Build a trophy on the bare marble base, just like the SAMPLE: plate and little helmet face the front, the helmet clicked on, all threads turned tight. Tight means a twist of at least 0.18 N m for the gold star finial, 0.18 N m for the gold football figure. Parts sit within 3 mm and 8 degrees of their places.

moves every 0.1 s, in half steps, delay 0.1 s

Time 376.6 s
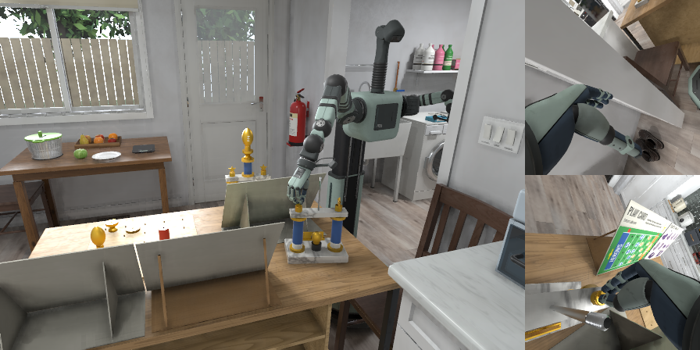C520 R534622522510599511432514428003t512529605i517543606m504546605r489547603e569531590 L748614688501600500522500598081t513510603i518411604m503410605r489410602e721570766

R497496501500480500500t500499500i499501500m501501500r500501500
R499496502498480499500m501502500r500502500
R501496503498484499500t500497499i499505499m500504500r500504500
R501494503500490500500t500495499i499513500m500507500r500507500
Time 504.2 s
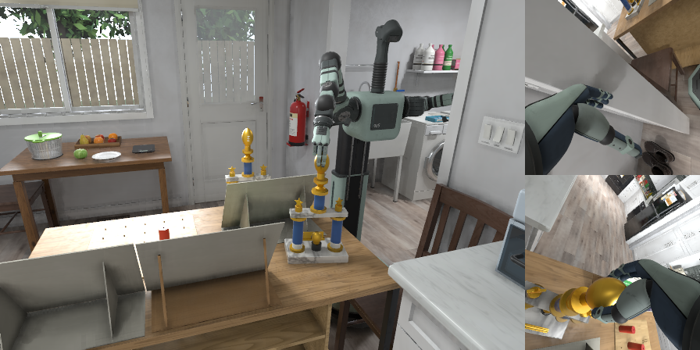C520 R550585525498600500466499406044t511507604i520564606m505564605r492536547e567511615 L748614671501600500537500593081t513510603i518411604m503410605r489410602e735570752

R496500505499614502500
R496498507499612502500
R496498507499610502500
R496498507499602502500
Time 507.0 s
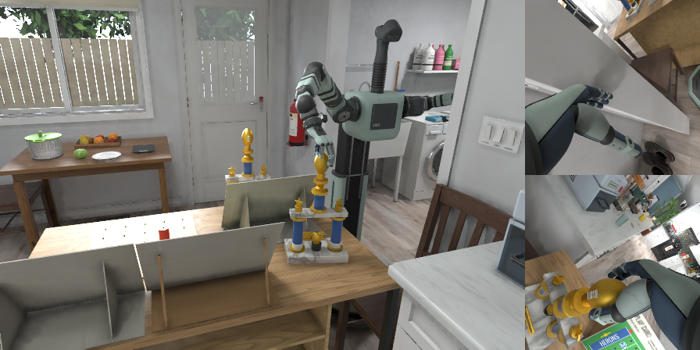C520 R551585526500600500557500418057t513504604i520574606m505574605r492534556e552520614 L748614671501600500537500593081t513510603i518411604m503410605r489410602e735570752

hold
R501496504500490500500t500502500m500498500r500500499e490514499
R503496503500466500500t500505500i500497500m500495500
R504496501501440498500
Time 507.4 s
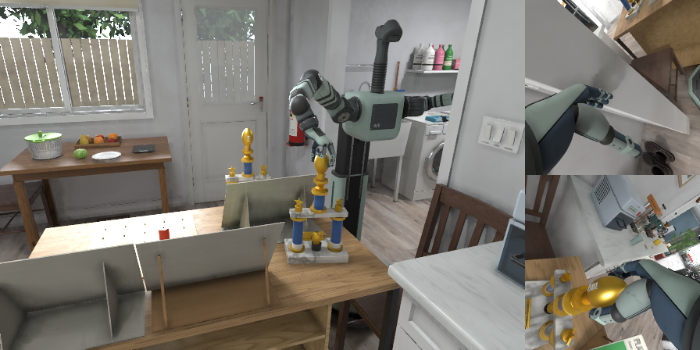C520 R550585526500600500573500432056t513505604i520574606m505573605r492534556e548528611 L748614671501600500537500593081t513510603i518411604m503410605r489410602e735570752

R497502501500432500500t500505500i500497500m500495500
R496504501500454500500t499500500i500496500m500495500
R499502502500480500500i500496500m500495500
R503498505500504500500i500496500m500501500
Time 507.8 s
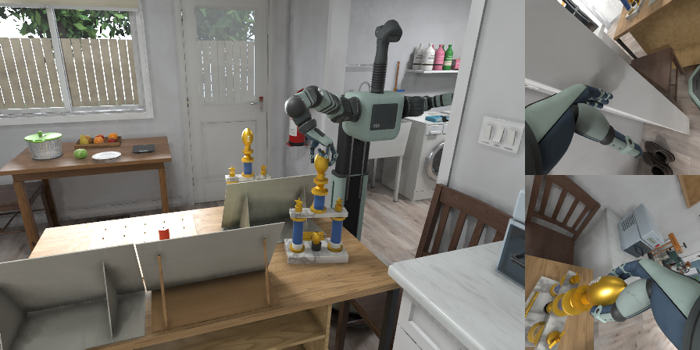C520 R550586526500600500593500464049t513507605i520570606m505568605r492534555e549542602 L748614670501600500537499593081t513510603i518411604m503410605r489410602e735570752

R503496505500524500500i500496500
R503496503500550500500i500495500
R502496501500572500500t500502500i500499500m500499500
R501498503500590500500t501513499i499496499m500493499r500500499
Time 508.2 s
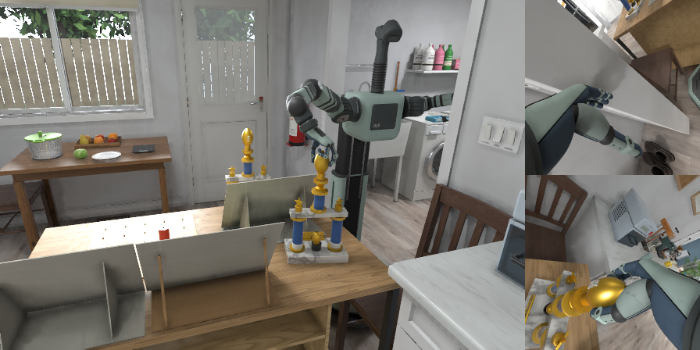C520 R550585526500600500582500443049t512506604i520566606m505569605r492534555e548536606 L748614671501600500537500593081t513510603i518411604m503410605r489410602e734570752

R499498502499604502500t502524497i499492498m500489498r500500497
R499498502499612502500t503528495i499489498m500488497
R499498502499614502500i499489498
R499498502499614502500t503527495i498486498m500486497r500500498
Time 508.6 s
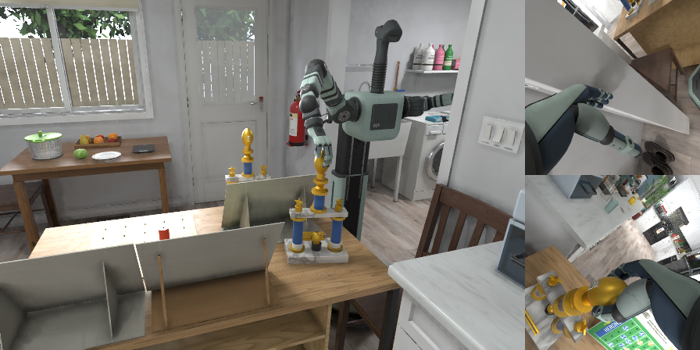C520 R550586525501600500521500402044t512510604i520566605m505566605r492534553e554518616 L748614671501600500537500593081t513510603i518411604m503410605r489410602e735570752

R499498502499614504500r500500498
R499498502499616504500r500500498
R499498502499616502500r500500498
R497498503499616502500
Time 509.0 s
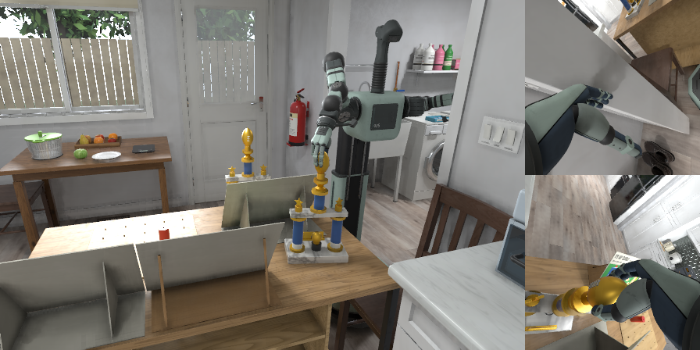C520 R550586525500600500442500418043t513510604i520566605m505566605r492534550e570511613 L748614671501600500537499593081t513510603i518411604m503410605r489410602e735570752

R495496503499614502500r500500498
R495496503499608502500
R496494505499596502500
R496494505497584501500t502528494m500488496r500501499
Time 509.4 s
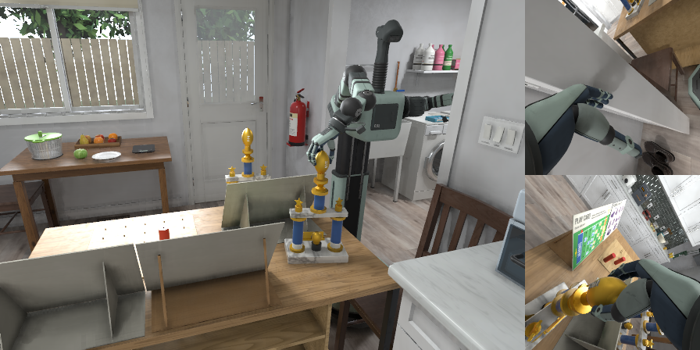C520 R550586525501600500401501485043t513509605i520565605m505565605r492534548e588522598 L748614671501600500537500593081t513510603i518411604m503410605r489410602e735570752

R499494504497562501500e531604455
R499494504499532502500
hold
Rm500487496r500501499
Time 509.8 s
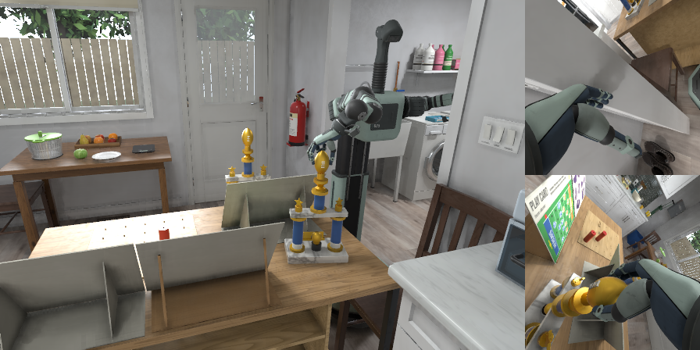C520 R550587526501600500402501521043t512509605i520566606m505566605r492535548e596542589 L748614671501600500537499593081t513510603i518411604m503410605r489410602e734570752

R499494504
Rt501515498i499492499m500492498
R501496504499504502500t500501500i500499500m500499500r500499501
R501496504499502502500t500499500i500501500m500501500r500499501
R501496503500494500500
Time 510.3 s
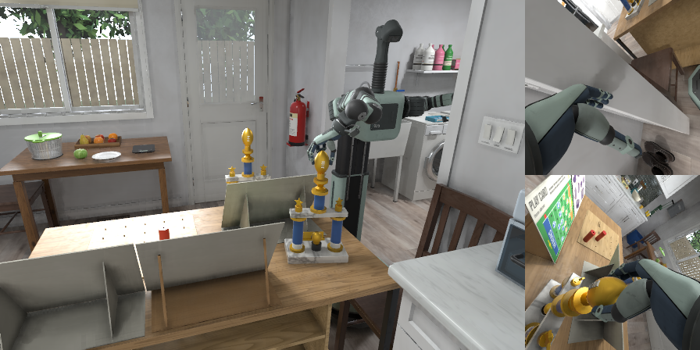C520 R550586526500600500402500522045t512508604i520566606m505566606r492536547e596543588 L748614671501600500537500593081t513510603i518411604m503410605r489410602e734570752

R499498504501478498500t500499500i500501500m500501500
R496500505501452498500
R499500504500432500500t500496500i500504500m500504500
R501500504500416500500t500495500i500507500m500506500r500499503
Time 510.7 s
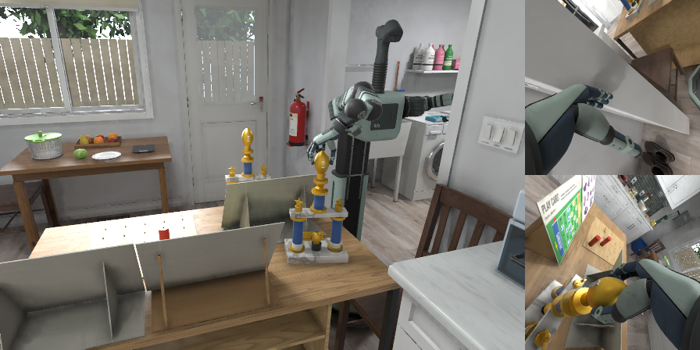C520 R550586525501600500400501505049t512506605i520568606m505568606r492535548e594534591 L748614671501600500537500593081t513510603i518411604m503410605r489410602e734570752

R501500503501400498500t500497500r500499505
R502502501501388498500t501500500
R500502500501384498500i500501500r500500505
R497502501501386498500
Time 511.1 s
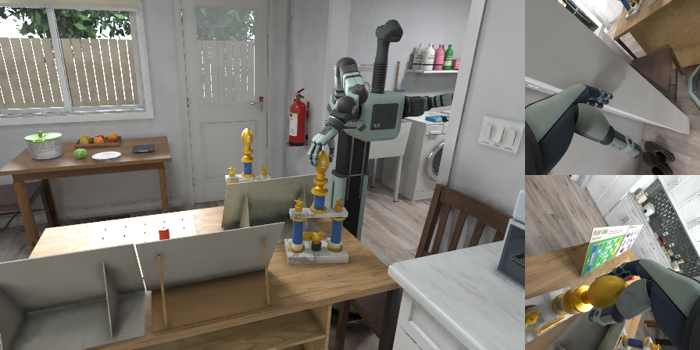C520 R551586526500600500420500440058t512503605i520574606m505574606r492534552e578514606 L748614671501600500537500593081t513510603i518411604m503410605r489410602e734570752

R497502501499384497500t500501500
R497502501501384498500
R496500501501384498500
R496500499501384498500r500500501
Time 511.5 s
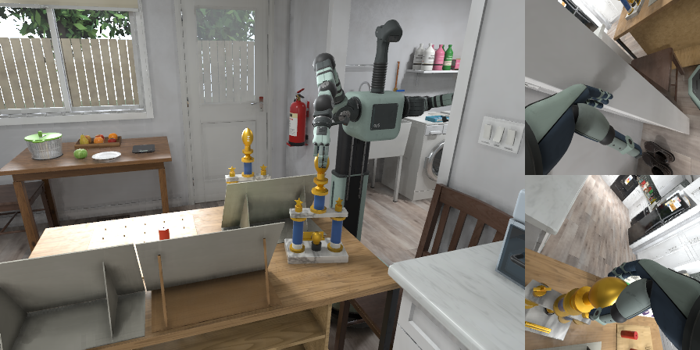C520 R551586526500600500491500400057t513504605i520575606m505574606r492534555e559513617 L748614671501600500537500593081t513510603i518411604m503410605r489410602e735570752

R497500501501384498500
R497498501501392498500t500503500i500499500m500497500
R497498503500408500500t500505500i500497500m500495500
R497500503500420500500t499500500
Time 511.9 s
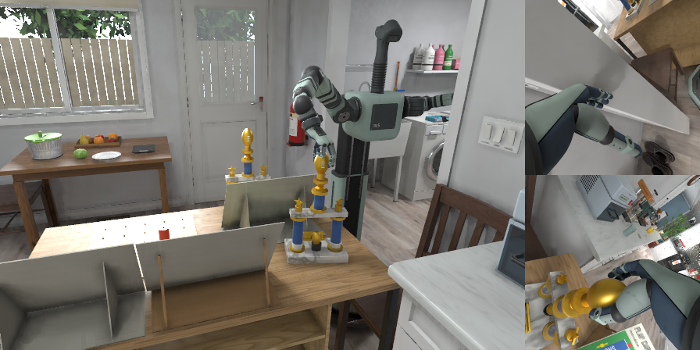C520 R551585525500600500567500426057t513504605i520575606m505574606r492534555e549526611 L748614671501600500537500593081t513510603i518411604m503410605r489410602e735570752

R498498506500434500500t500499500i500497500m501495500
R496500505501462498500i500497500m501494500
R501500504i500497500
R503498505500508500500i500496500m500500499
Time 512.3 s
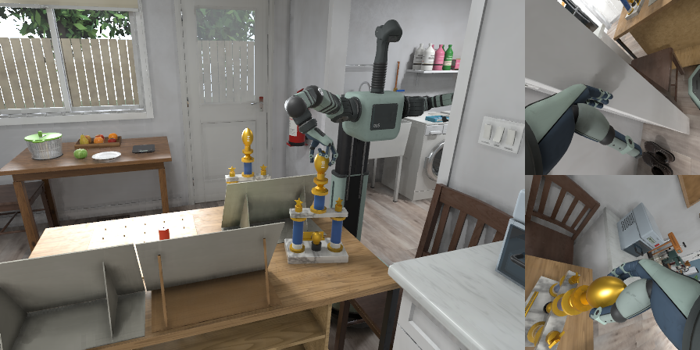C520 R550585526500600500593500464052t513505605i520571606m505568606r492534556e549543602 L748614671501600500537499593081t513510603i518411604m503410605r489410602e735570752

R503496505500528500500i500496499
R503498503500556500500i500496500
R502498501500576500500i500495500e504404554
R499498502500592500500t500505500i500498500m500498500
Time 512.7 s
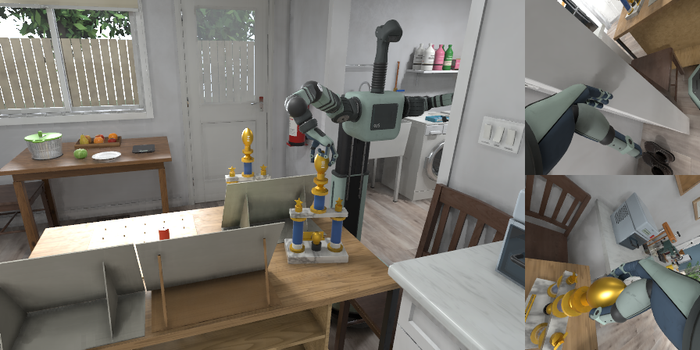C520 R551586526500600500584500446050t513504605i520567605m505568605r492534556e548535606 L748614671501600500537500593081t513510603i518411604m503410605r489410602e734570752

R499500502501604503500t501515499i499494499m500493499r500500498
R497500501499614502500t501525497i498490498m500489498
R497500501499614504500t502526496i498488497m499488497r500500497
R497500501499614504500t502527495i498485497m499486496
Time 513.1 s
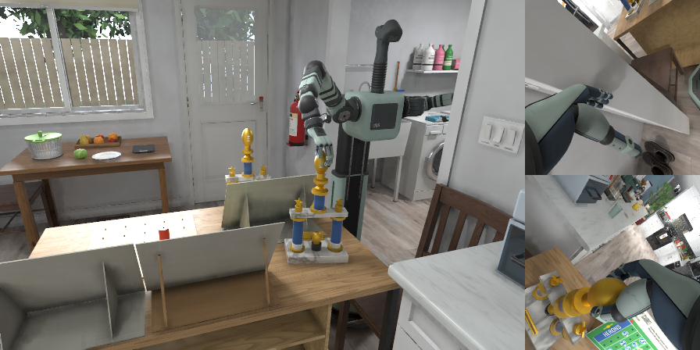C520 R551586525501600500527500404045t513508604i520565605m505566605r492534554e553517616 L748614671501600500537500593081t513510603i518411604m503410605r489410602e735570752

R497500503499614502500r500500498
R495500503499614502500r500500498
R494498505499614502500r500500498
R494498505499616502500
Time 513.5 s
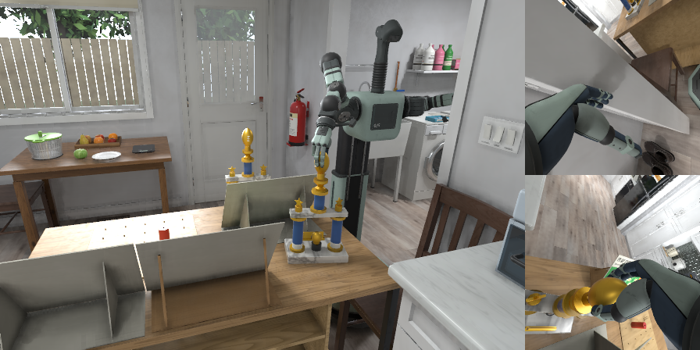C520 R551586525500600500447500415043t513509605i520565605m505566605r492534552e569511612 L748614671501600500537499593081t513510603i518411604m503410605r489410602e735570752

R494496506499616502500t500525495r500500498
R496496507499608502500
R496496507499594502500
R496496507497582501500t499526495r500501498e557624438
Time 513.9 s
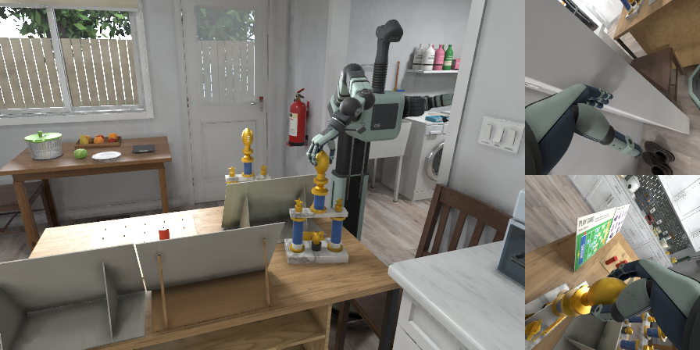C520 R550586525501600500402501480043t514508605i520564605m505565605r492534550e588524597 L748614671501600500537499593081t513510603i518411604m503410605r489410602e734570752

R500494506497554501500e530590463
R502494507499524502500
hold
Rt501527495r500501499
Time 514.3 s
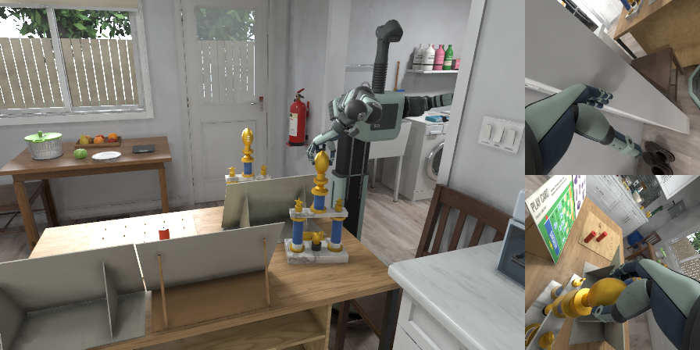C520 R550587525501600499402501521043t512508604i520564605m504565605r492535548e596542589 L748614671501600500537499593081t513510603i518411604m503410605r489410602e734570752

R502494507502498501500t501524496i499487498m501488497
R502496507502500501500t500511499i499494499m500494499
R503496505500502500500t500499500i499500500m499500500r500499501
R501496504500498500500i499500500m499500500r500499501
